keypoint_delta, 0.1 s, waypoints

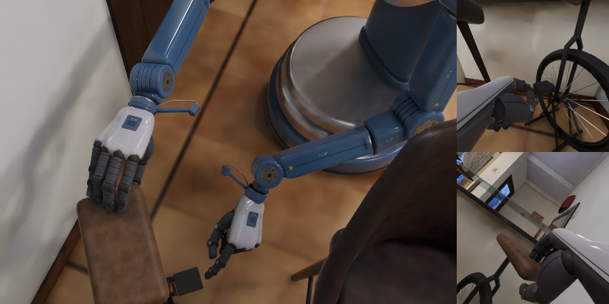R -204 1009 391, -19 68 -70, -18 -73 -66, 69, tips 21 20 176, 30 109 178, 6 111 178, -18 107 173, -38 124 156. L -17 1358 378, -61 78 -16, -12 11 99, 0, tips 46 -111 134, 41 -156 172, 8 -57 91, -14 -53 84, -31 -53 77. Camera 1708, 2 89 45, 100 -2 0

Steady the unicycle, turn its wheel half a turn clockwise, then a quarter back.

R501500498496488490501513512t501519498i500494499m500499499r500500500l499504498 L500500501501501499500500499t500500500i500500501m500500500r500500500l500500500
